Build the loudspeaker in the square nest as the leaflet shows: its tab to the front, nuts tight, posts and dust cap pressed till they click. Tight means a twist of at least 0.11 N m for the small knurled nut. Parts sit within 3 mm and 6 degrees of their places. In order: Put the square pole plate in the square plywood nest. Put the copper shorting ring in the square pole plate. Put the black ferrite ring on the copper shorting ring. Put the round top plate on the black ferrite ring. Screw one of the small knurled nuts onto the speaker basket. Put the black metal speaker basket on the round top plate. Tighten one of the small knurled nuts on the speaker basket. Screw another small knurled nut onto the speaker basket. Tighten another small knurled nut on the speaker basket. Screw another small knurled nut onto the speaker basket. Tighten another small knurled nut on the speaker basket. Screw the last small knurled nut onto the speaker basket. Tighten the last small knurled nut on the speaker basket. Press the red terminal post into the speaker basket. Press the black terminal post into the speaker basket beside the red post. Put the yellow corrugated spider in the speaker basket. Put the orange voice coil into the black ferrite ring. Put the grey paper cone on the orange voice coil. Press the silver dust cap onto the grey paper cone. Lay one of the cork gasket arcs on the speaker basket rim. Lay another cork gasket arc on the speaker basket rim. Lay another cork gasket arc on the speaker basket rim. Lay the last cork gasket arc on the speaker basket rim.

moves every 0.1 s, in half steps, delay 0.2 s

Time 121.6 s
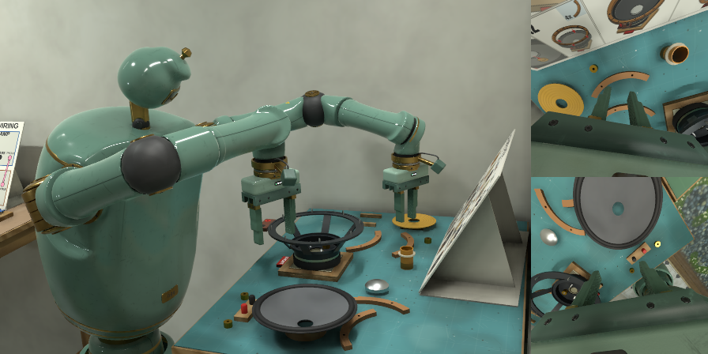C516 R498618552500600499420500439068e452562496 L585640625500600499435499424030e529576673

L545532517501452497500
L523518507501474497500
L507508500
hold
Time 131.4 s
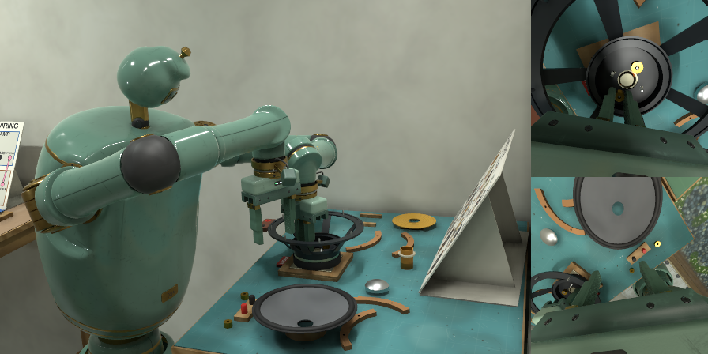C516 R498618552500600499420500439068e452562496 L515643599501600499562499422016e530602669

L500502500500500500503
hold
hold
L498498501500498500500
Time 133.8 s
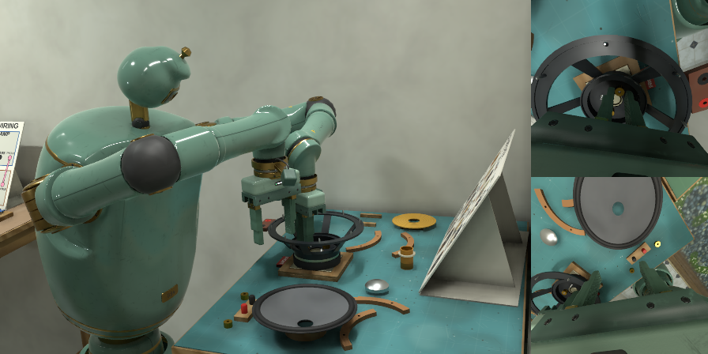C516 R498618552500600499420500439068e452562496 L515639599501600499425501566019e530576670

L498500501500384500500
L500500500500386500500
L500502500498386501500
L500502500498386501500
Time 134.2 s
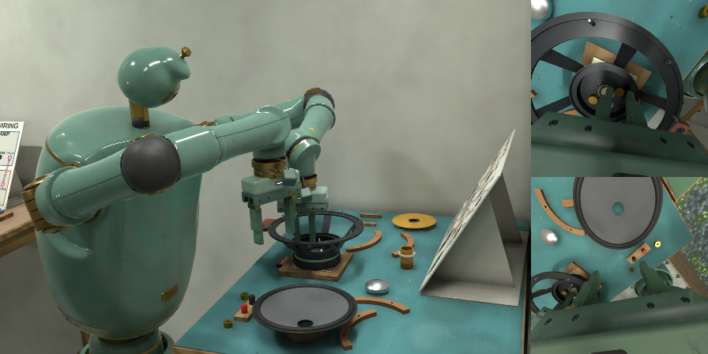C516 R498618552500600499420500439068e452562496 L515639599501600499401501487023e529570669

L498500501500384500500
L498500501500384500500e489460490
L497500499500386500500
L500502500500386500500
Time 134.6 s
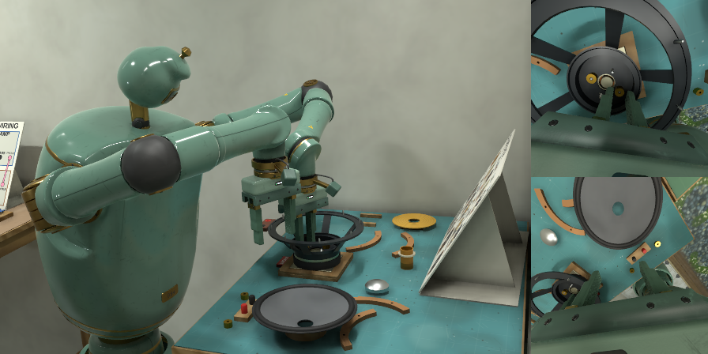C516 R498618552500600499420500439068e452562496 L515639599501600499443500418023e527564668

L500504500498384501500
L498508501498392501500
L498516501500426500500
L500524500500462500500
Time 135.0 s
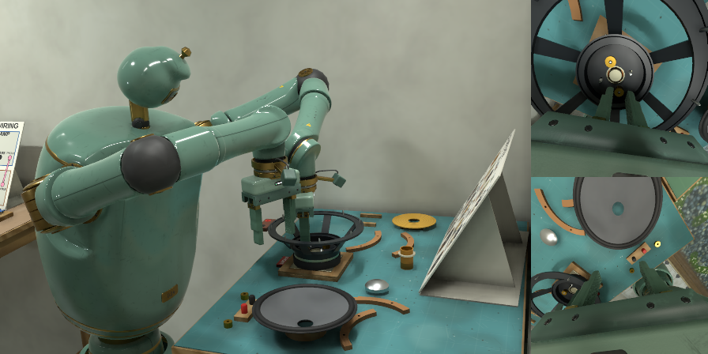C516 R498618552500600499420500439068e452562496 L515640599501600499521499402023e525557666

L500520500
L498510501500498500477
hold
hold
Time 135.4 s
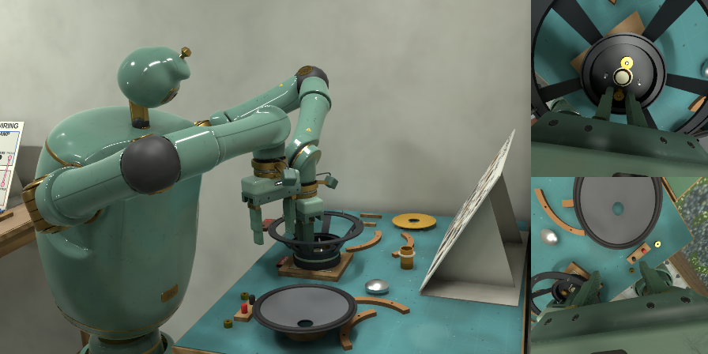C516 R498618552500600499420500439068e452562496 L516643599501600499538499407022e526557664

hold
L500500500500508500500
L500500500500548500500
L500500500500590500500
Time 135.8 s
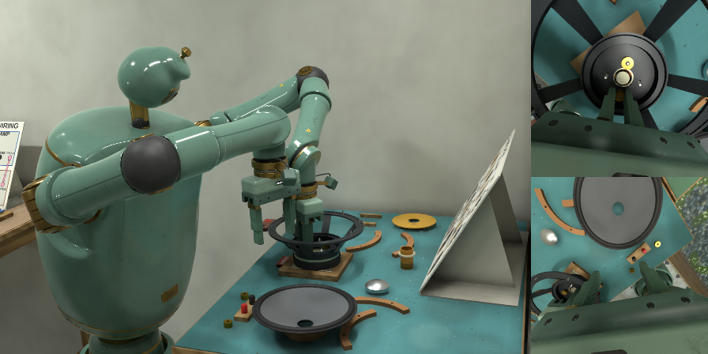C516 R498618552500600499420500439068e452562496 L515643599501600499537499407016e526558664

L499500498500614500500
L499500498500618500500
L499500498498616501500
L498500501498618501500
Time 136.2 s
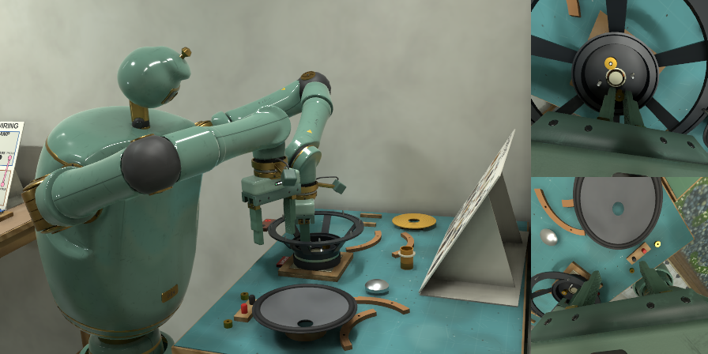C516 R498618552500600499420500439068e452562496 L515643599501600500473500404016e528563666

L498500501499616498500
L498500501499618498500
L498500501500618500500
L498500501500618500500
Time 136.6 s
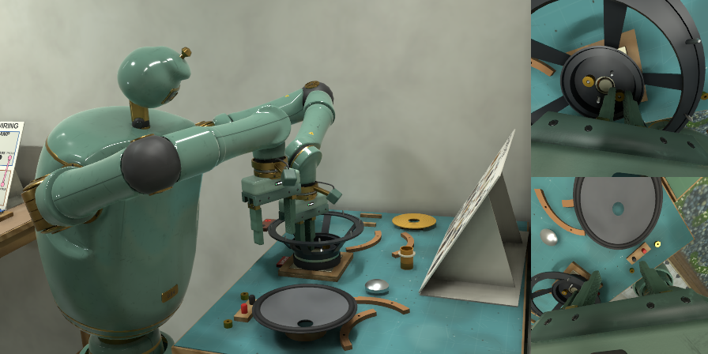C516 R498618552500600499420500439068e452562496 L515643599501600499406501467016e529570668

L498500501500618500500
L498500501500618500500
L498500501500616500500
L499500503500616500500
